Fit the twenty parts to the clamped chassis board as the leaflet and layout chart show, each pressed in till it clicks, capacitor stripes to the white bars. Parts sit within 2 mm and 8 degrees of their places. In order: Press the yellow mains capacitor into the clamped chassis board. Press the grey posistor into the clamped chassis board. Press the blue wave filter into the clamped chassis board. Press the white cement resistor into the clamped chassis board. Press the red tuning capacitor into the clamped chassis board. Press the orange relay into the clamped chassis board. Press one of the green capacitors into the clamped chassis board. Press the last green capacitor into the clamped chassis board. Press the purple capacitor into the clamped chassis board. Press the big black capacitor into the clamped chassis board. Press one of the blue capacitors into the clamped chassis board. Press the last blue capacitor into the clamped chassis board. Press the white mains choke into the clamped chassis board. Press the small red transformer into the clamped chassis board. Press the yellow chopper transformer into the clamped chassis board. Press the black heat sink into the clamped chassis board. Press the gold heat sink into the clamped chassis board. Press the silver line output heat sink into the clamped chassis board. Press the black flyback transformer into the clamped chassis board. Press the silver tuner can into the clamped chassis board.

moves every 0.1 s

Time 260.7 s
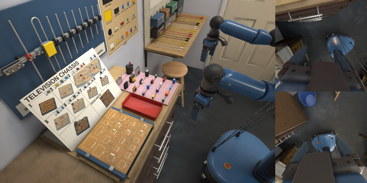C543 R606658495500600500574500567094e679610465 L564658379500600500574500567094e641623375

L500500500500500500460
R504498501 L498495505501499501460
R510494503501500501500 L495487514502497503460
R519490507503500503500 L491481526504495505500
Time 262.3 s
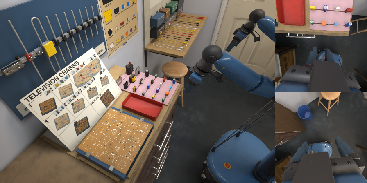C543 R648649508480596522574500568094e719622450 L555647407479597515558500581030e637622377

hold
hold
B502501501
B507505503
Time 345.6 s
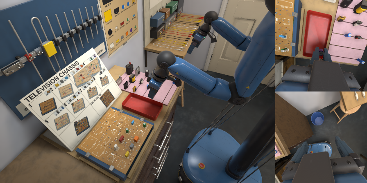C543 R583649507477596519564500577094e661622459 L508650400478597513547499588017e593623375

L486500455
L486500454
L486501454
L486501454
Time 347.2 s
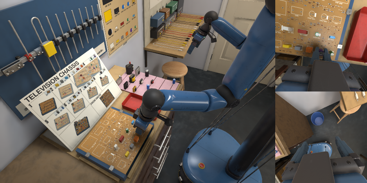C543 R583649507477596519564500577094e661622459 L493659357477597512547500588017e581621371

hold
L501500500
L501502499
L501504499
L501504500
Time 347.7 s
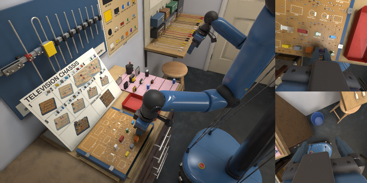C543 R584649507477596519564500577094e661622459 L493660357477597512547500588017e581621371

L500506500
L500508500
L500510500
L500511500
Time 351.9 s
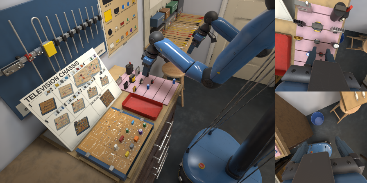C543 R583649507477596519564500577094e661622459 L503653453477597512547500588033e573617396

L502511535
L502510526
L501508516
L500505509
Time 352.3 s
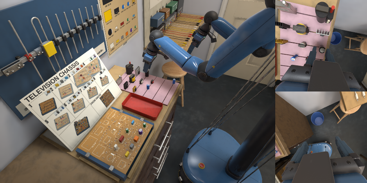C543 R583649508477596519564500577094e661622459 L504658468478597512547500588033e570615402

L500503503
L500500501
hold
hold
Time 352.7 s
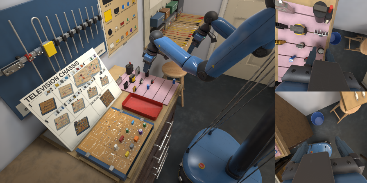C543 R583649507477596519564500577094e661622459 L504659469478597512547500588033e570614403

L500504500500500500503
L500508500
L500511500
L500513500
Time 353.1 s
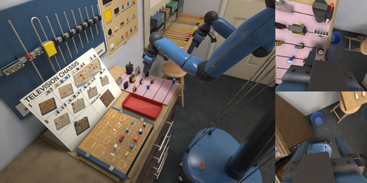C543 R584649507477596519564500577094e661622459 L504662469478597512547500588036e570614403

L501512499
L501510499
hold
L500501500
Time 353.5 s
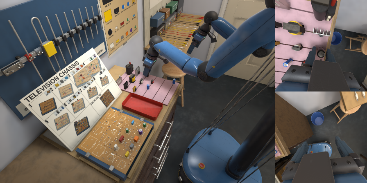C543 R583649507477596519564500577094e661622459 L505666469478597512547500588036e571615402

hold
hold
L500500500500500500464
hold
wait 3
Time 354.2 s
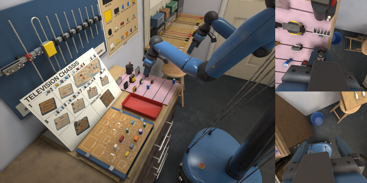C543 R583649507477596519564500577094e661622459 L504666469478597512547500588024e571615402

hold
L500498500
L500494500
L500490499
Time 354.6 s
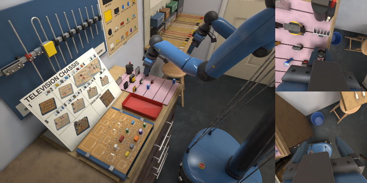C543 R583649507477596519564500577094e661622459 L504664469478597512547500588024e571615402

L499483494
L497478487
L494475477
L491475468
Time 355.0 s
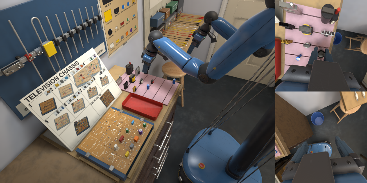C543 R584649508477596519564500577094e661622459 L502655462478597513547500588025e571615400

L489477460
L488480454
L487484452
L487489452
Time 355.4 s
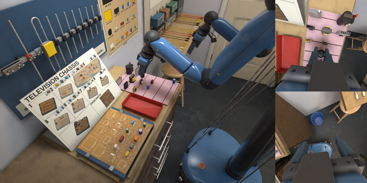C543 R583649507477596519564500577094e661622459 L497647444478597513547499588024e571617393

L487494453
L487498452
L488500452
L488500453
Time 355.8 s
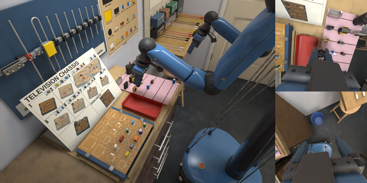C543 R583649507477596519564500577094e661622459 L490646421478597513547499588024e571619385

L488500453
L487500452
L487499452
L487499453
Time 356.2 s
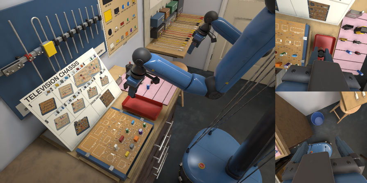C543 R583649507477596519564500577094e661622459 L484646400478597513547499588024e570619380

L487500453499499501500
L487500453
L487499452
L488499452
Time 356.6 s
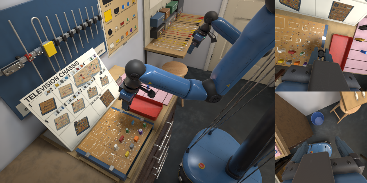C543 R584649507477596519564500577094e661622459 L477646379477597512547500588024e566618375

L488500453
L487500453
L487500452
L487499453
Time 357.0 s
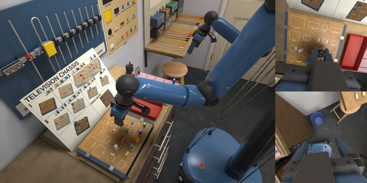C543 R583649507477596519564500577094e661622459 L471646359477597512547500588024e560615368

L488499453
L488499453
L489499456
L490500461
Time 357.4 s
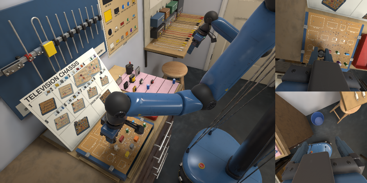C543 R583649507477596519564500577094e661622459 L465646339477597512547500588024e552610359

L492505469
L494510476
L496516485
L498519492
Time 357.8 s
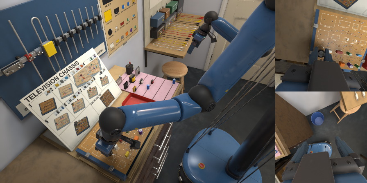C543 R583649507477596519564500577094e661622459 L462651330477597512547500588024e548607354

L499517497
L500511499
L501505500
hold
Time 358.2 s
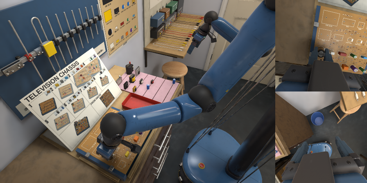C543 R583649507477596519564500577094e661622459 L462656330477597512547500588024e549607354

hold
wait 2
L499500500
L499502500
L500503500
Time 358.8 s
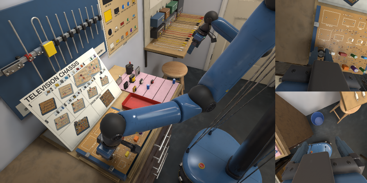C543 R584649507477596519564500577094e661622459 L462656329477597512547500588024e549607354

L500506500
L500509500
L500511500
L500512500
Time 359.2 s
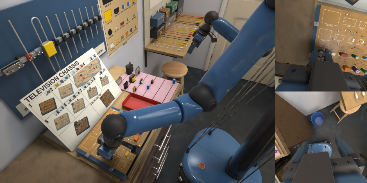C543 R584649508477595519564500577094e661622459 L462658329476596512547501588024e549607354

L500512500
L500508500
L500504500
L500500500
L500499500
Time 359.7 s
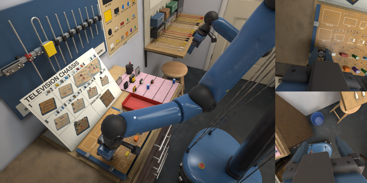C543 R584649507477596519564500577094e661623459 L462658329477597512547500588024e549607354

hold
hold
L500499500500500500510
L500499500500500500508
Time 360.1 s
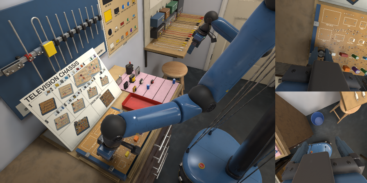C543 R584649507477596519564500577094e661623459 L462658329477597512547500588024e549607354

hold
hold
hold
hold
L501499500
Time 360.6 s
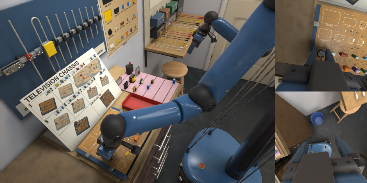C543 R583649507477596519564500577094e661622459 L462658329477597512547500588032e549607354

L500495500
L500490500
L500483500
L501479501
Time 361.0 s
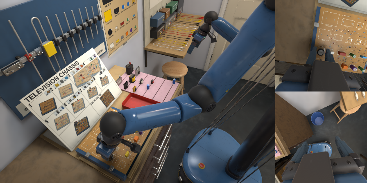C543 R583649507477596519564500577094e661622459 L462653329477597512547500588032e549607354

L502482506
L505488514
L508494523
L511498532
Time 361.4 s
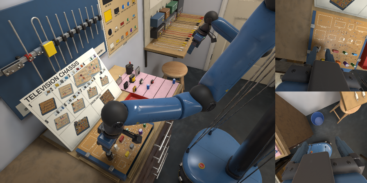C543 R583649507477596519564500577094e661622459 L464648334477597512547501588032e550609357

L514500540
L517501545
L518500548
L518500548
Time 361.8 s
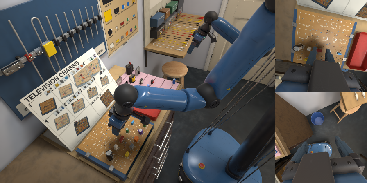C543 R583649507477596519564500577094e661622459 L472648354477597511547501588032e560615366

L517500548
L517500548
L517500547
L517500547
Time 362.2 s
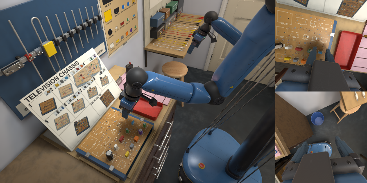C543 R583649507477596519564500577094e661622459 L480648375477597511547501588032e569619373

L517500548
L517500548
L517500548
L517500547
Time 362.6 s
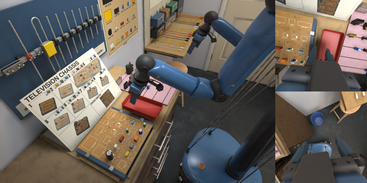C543 R584649507477596519564500577094e661622459 L488647396477597511547501588032e575620378

L517500547
L516500548
L517505548
L517510547
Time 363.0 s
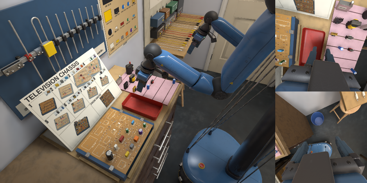C543 R583649507477596519564500577094e661622459 L496648417477597511547501588032e579621381

L516515544
L514519540
L511521531
L509519523
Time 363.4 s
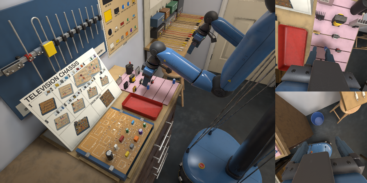C543 R584649507477596519564500577094e661622459 L503655432477597511547501588032e581621384

L506515514
L503510508
L501504503
L500501501
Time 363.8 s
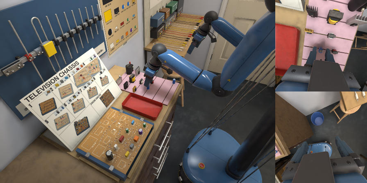C543 R583649507477596519564500577094e661622459 L505661438477597512547501588032e581621385

L500500500
hold
L500500500500500500495
L500503500
L500507500
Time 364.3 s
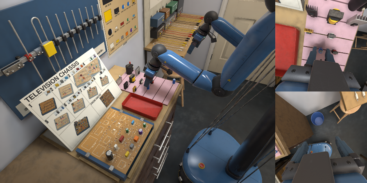C543 R584649507477596519564500577094e661622459 L505662438477597512547500588032e582621385

L500510500
L500512500
L501511500
L501508500
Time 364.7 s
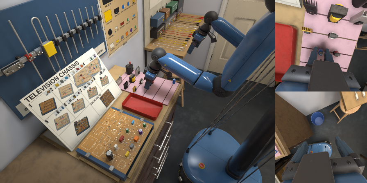C543 R583649507477596519564500577094e661622459 L505667438477597512547500588027e582621384

L500505500
hold
hold
hold
L500499499501500500474
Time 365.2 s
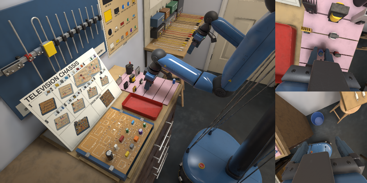C543 R583649507477596519564500577094e661622459 L505668438477597512547500588027e582621384

hold
hold
hold
hold
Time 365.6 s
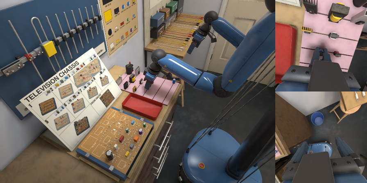C543 R583649507477596519564500577094e661622459 L505668438477596513547500588015e583621384

hold
L500496500
L500489500
L499481497
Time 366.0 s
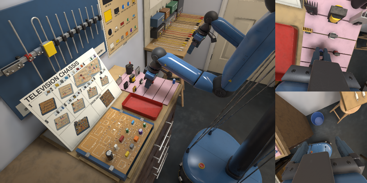C543 R583649507477596519564500577094e661622459 L505665438477596513547500588015e582621384

L495474491
L490474482
L486479472
L482487463
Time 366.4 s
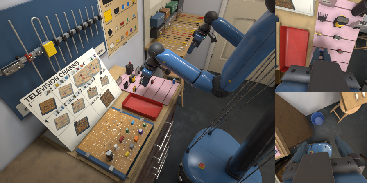C543 R584649508477596519564500577094e661622459 L500654428477596513547499588015e580621384

L477495456499500500500
L475499452
L475500451
L475500452
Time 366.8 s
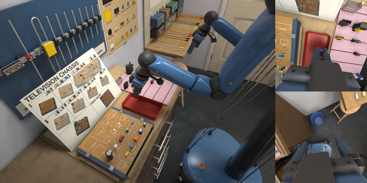C543 R583649507477596519564500577094e661622459 L488654408477597513547499588015e576620381

L475500452
L476500452
L475499452
L475499452
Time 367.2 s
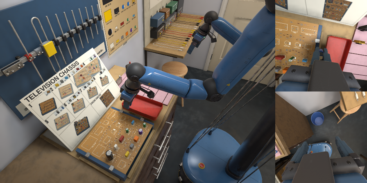C543 R584649507477596519564500577094e661622459 L477654387477597513547500588015e568618377

L475500451
L476501453
L478502457
L482504464
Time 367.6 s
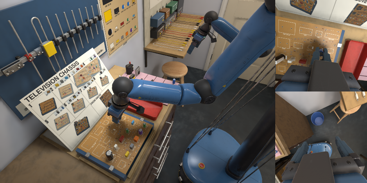C543 R583649507477596519564500577094e661622459 L466655368477597513547500588015e558614371

L487507472
L491507481
L494504489
L497502495
